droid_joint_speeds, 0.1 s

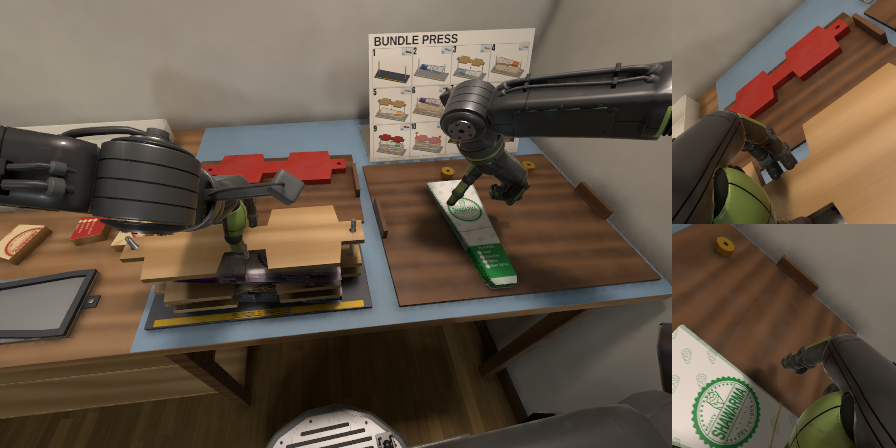R joints 120 50 -130 104 82 -98 141, 454 -373 89, 0 1 -100, -7 -100 -1, 96, tips 15 -12 123, 23 102 125, 6 106 125, -10 41 66, -21 39 59. L joints 124 33 -111 133 70 -72 99, 396 72 148, 2 0 -100, -100 9 -2, 40, tips 14 -14 124, 24 -69 125, 6 -69 125, -10 -43 56, -22 -42 51. Torso joints 307. Base. Head -10 49. Camera 99 -15 493, 64 -12 -76, -18 -98 0

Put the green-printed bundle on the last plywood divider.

[-0.09, 0.01, -0.02, 0.01, -0.06, 0.06, 0.05, 0.00, 0.000, 0.000, 0.000, 0.000, 0.000, 0.000, 0.000, 0.000, 0.000, 0.000, 0.000, 0.000, 0.000, 0.000, 0.000, -0.07, -0.01, -0.04, 0.01, -0.10, 0.01, 0.05, 0.74, 0.000, 0.000, 0.000, 0.000, 0.000, 0.000, 0.000, 0.000, 0.000, 0.000, 0.000, 0.000, 0.000, 0.000, 0.000, 0.000, 0.000, 0.000, 0.00, 0.00, 0.00]
